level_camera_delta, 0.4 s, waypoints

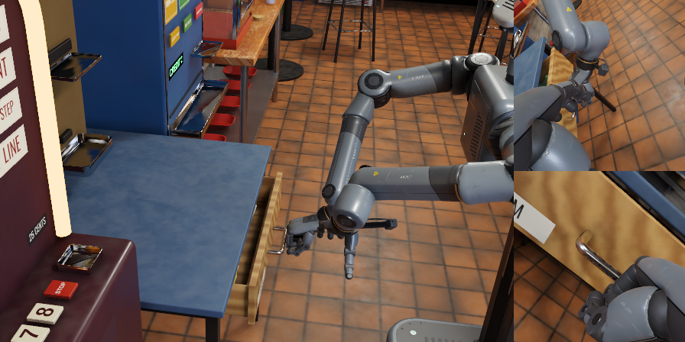R 146 1079 1471, -18 98 2, -97 -18 13, 0, tips 38 63 102, 25 42 65, 6 40 65, -13 37 59. L 228 874 1172, -1 100 -6, 7 -6 -100, 96, tips 17 36 107, 32 -130 106, 6 -131 108, -21 -131 104. Base. Camera 1705, 2 48 88, 100 -3 0

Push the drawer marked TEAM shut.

R456496505501500500500t500501499i500500500m500502503r500500501 L499501500500500500500t500501499i500500500m500500500r500500500 B500500500
